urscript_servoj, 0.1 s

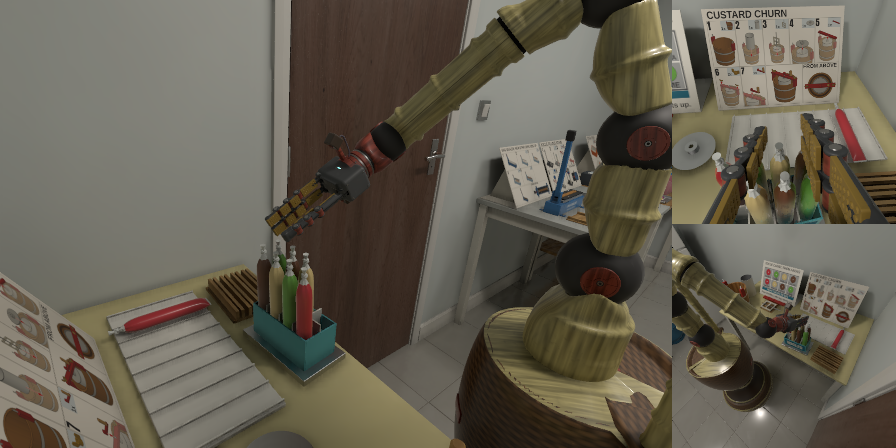R joints 19 1 13 122 82 50 51, 591 37 269, 59 61 -53, 73 -68 4, 37. Torso joints 85. Base. Camera 392 662 540, 15 -92 -37, -98 -19 7
servoj([0.3230, 0.0172, 0.2288, 2.1280, 1.4358, 0.8811, 0.8984])
rq_move(183)
set_torso([0.085])
set_base([0.000, 0.000, 0.0000])

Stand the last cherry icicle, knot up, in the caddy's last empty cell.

servoj([0.2203, 0.1209, 0.1426, 1.9941, 1.1756, 0.7843, 1.2059])
set_base([0.000, 0.000, 0.0003])
